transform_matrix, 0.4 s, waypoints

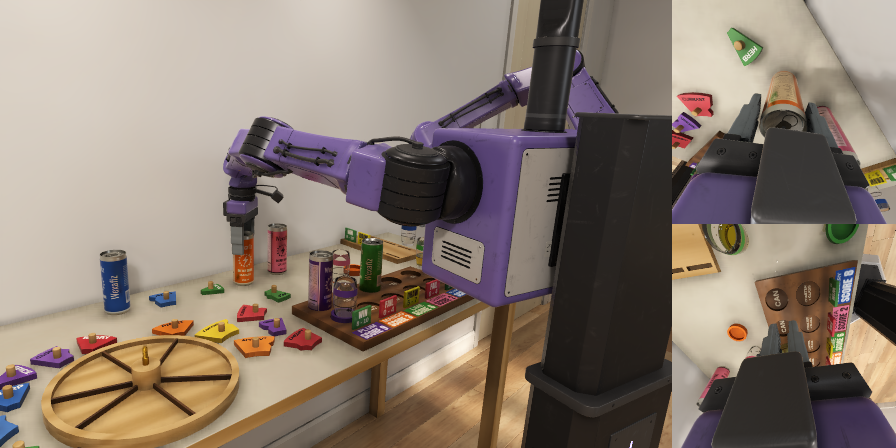R 479 -119 172, 0 0 -100, -97 -25 0, 15. L 662 300 101, 0 0 -100, 78 -63 0, 63. Base. Camera -474 677 466, 84 -48 -25, -49 -87 4
right matrix: 0.254 -0.967 0.000 0.479 -0.967 -0.254 -0.003 -0.119 0.003 0.000 -1.000 0.172; gripper: 0.015
left matrix: 0.629 0.777 0.001 0.662 0.777 -0.629 0.000 0.300 0.000 0.001 -1.000 0.101; gripper: 0.063
base: 0.000 0.000 0.000

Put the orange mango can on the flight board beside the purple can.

right matrix: 0.254 -0.967 0.001 0.479 -0.967 -0.254 -0.005 -0.119 0.005 0.001 -1.000 0.172
left matrix: 0.629 0.777 0.001 0.662 0.777 -0.629 0.000 0.301 0.001 0.001 -1.000 0.102; gripper: 0.054
